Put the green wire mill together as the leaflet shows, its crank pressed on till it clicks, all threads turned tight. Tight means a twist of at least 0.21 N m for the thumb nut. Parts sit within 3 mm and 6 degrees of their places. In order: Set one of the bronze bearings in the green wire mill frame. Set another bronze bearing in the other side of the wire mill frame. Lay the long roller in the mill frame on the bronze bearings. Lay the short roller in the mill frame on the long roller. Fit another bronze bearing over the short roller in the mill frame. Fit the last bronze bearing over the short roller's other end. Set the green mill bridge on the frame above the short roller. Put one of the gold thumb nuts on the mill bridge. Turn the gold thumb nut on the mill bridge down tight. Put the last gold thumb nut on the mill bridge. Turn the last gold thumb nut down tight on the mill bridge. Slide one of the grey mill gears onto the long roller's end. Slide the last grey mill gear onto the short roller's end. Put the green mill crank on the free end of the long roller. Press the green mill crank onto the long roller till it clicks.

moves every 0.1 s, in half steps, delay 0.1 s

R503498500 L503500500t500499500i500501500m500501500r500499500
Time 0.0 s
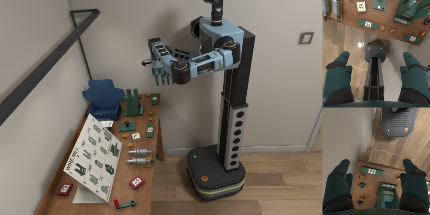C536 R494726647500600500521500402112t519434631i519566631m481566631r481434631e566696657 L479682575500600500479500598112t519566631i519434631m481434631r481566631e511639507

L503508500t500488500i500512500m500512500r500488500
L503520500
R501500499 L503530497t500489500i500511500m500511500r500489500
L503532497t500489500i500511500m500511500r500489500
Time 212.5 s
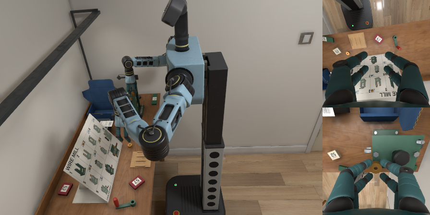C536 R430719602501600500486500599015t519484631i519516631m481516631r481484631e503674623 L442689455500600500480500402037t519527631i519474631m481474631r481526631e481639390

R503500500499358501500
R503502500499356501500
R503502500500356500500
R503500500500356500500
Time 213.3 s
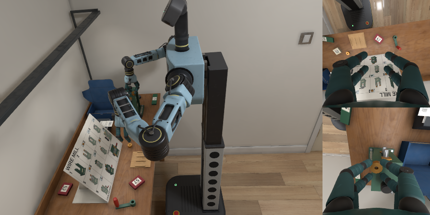C536 R430720602500600501401500487015t519484631i519516631m481516631r481484631e501662630 L442689455500600500480500402037t519527631i519474631m481474631r481526631e481639390

R501498499499356499500
R503498500499356499500
R500498500500358500500
R503500500500358500500
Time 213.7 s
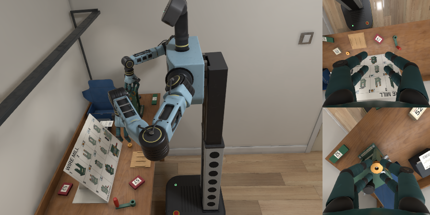C536 R430720602500600500443501418015t519484631i519516631m481516631r481484631e500658633 L442688455500600500480500402037t519527631i519474631m481474631r481526631e481639390

R503498500499356501500
R503498500500356500500
R503496500500356500500
R501498499500356500500
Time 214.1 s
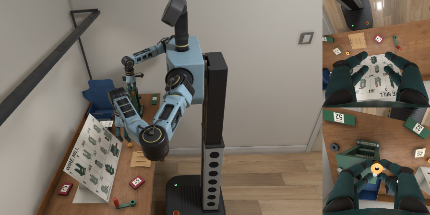C536 R430720602500600500522500402015t519484631i519516631m481516631r481484631e499655634 L442688455500600500480500402037t519527631i519474631m481474631r481526631e481639390

R501502499500356500500
R501508499500364500500t500504500i500494500m500495500r500505500
R503512500499404501500
R503512500499456501500t500504500m500495500
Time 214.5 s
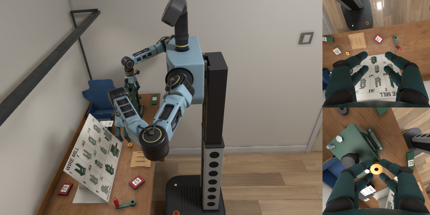C536 R430721602500600500589500454009t519487631i519512631m481513631r481487631e499653634 L442689455500600500480500402037t519527631i519474631m481474631r481526631e481639390

R503510500500526500500t500503499i500495498m500495498r500505498
R501506501500582500500t500508497i500486494m500486494r500514494
R501502501500618500500t500513494i500480489m500479489r500521489
R501500501500630500500t500512494i500481489m500480489r500520489
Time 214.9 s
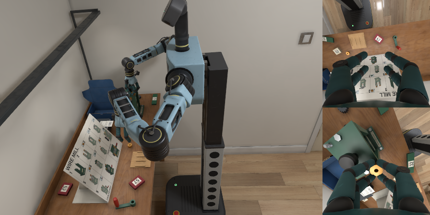C536 R430722602500600500577500437000t519491630i519507630m481510630r481492630e499653634 L442689455500600500480500402037t519527631i519474631m481474631r481526631e481639390

R501500501500634500500t500511495i500484491m500481490r500517491
R501498501500636500500t499507497i500488494m500485493r500513494
R501496501500646500500i500491495m500486493r500509495
R500496503500676497500t499507497i500495497m500488494r500507496
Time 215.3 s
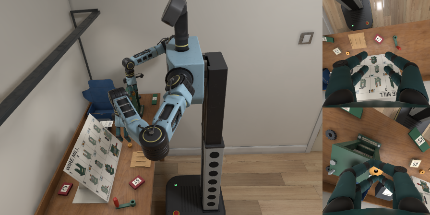C536 R430722602499600499537500407000t519492629i519500627m481507629r481498628e499655634 L442688456500600499481500402037t519527631i519474631m481474631r481526631e481639390

R499496501500718494500t499506498i500498499m500490496r500505497
R501498496500500500500t500506498i500499500m500492497r500504498 B500500500
Rt500504498i500504502m500495498r500501498
R497498489504452496500t500503498i500516505m500499499r500487500 B500500498
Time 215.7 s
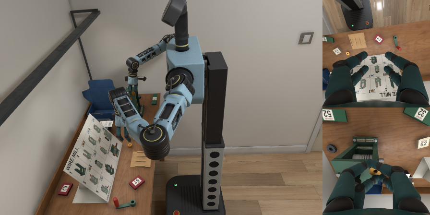C536 R430722601487599500503500400000t519486632i519494624m481512631r481504629e504650636 L441689455501600500481500402037t519527631i519474631m481474631r481526631e481640390

R500496494t500500499i500522507m500503500r500482502
Ri500526508r500482502
R499496501502494480500i500532509r500482500
Ri500537510r500480500
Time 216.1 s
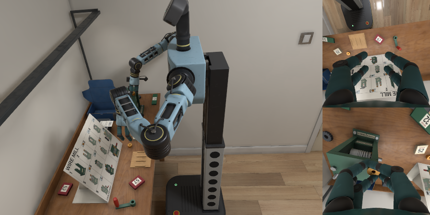C536 R431723600479598497519501402000t519482632i519491622m481514631r481497631e505648637 L443688456500600499480499402037t519527631i519474631m481474631r481526631e481639390

Ri500542510r500478500
Rt500502500i500549510m500502500r500474500
Ri500554510r500471500
Ri500559509r500468500
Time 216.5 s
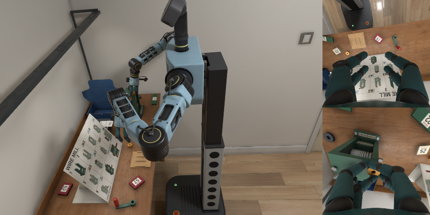C536 R431723600480598500518504402000t519482632i519492621m481516631r481498629e506646637 L441689455501600500481500402037t519527631i519474631m481474631r481526631e481639390

Ri500560509r500466499
Ri500561509r500463498
R494492497i500562509
Ri500563509
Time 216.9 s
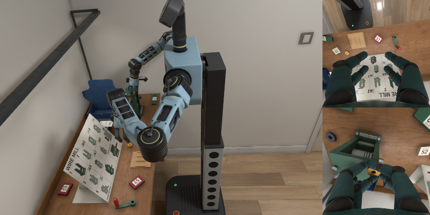C536 R431723600480598502518506402000t519482632i519492621m481517631r481498629e506645638 L441689454501600500481500402037t519527631i519474631m481474631r481526631e482639390

Ri500565509r500464498
Ri500566509
R512496505499500501500t500504499i500565511m500497500r500467499 B500500500
Ri500566511
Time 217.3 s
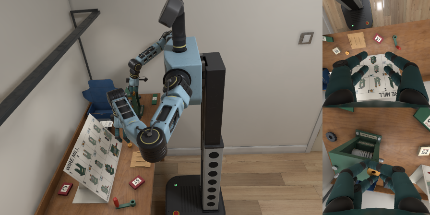C536 R431723600478597503518507402000t519482632i519492621m481517631r481498629e506643638 L441689454501600500481500402037t519527631i519474631m481474631r481526631e482639389

Rm500497500
Rt499506500
Rt499508500
R510494509502488486500t499496500i500579507m500511500r500458496
